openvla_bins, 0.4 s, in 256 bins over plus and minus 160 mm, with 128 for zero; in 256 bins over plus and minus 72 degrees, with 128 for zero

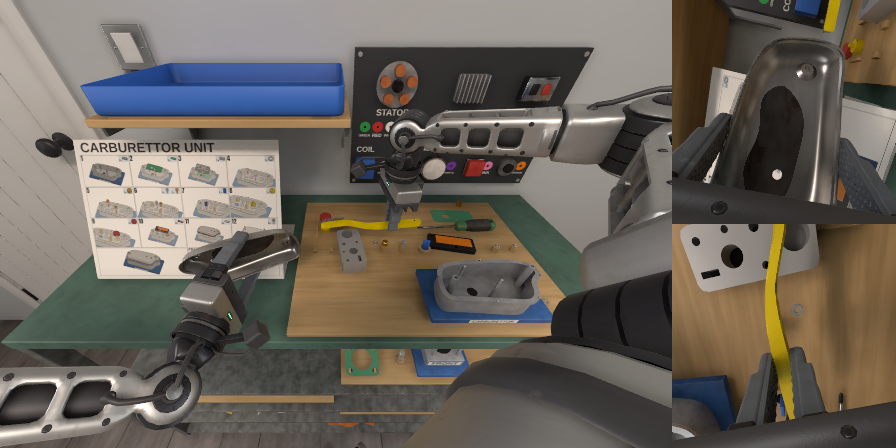R 127 -3 556, -1 75 66, -14 -65 75, 13. L -159 61 432, 18 -66 73, -1 74 67, 89. Base. Head -33 40. Camera 451, 0 -77 -64

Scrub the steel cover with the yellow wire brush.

107 151 57 130 116 119 0 128 128 128 128 128 128 183 128 128 128 128 128
